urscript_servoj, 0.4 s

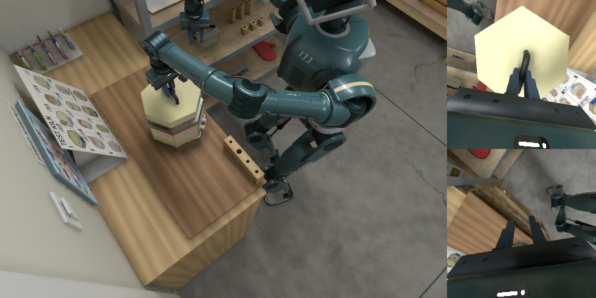R joints 96 71 -92 115 -87 92 -38, 400 -323 992, 0 0 -100, -99 14 0, 32. L joints 108 -1 -105 54 -65 90 -8, 540 -22 1062, -2 0 -100, 87 50 -2, 12. Torso joints 400. Base. Camera 509 635 1872, -11 -44 -89, -98 21 2
servoj([1.6770, 1.2415, -1.6093, 2.0023, -1.5120, 1.6123, -0.6704]) # right
rq_move(182) # right
servoj([1.8888, -0.0171, -1.8285, 0.9382, -1.1420, 1.5668, -0.1373]) # left
rq_move(228) # left
set_torso([0.400])
set_base([0.000, 0.000, 0.0000])

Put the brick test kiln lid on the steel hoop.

servoj([1.6772, 1.2436, -1.6092, 2.0055, -1.5125, 1.6118, -0.6693]) # right
servoj([1.8741, -0.0127, -1.8337, 0.9522, -1.1496, 1.5502, -0.1254]) # left
rq_move(255) # left
set_base([0.000, 0.000, 0.0002])
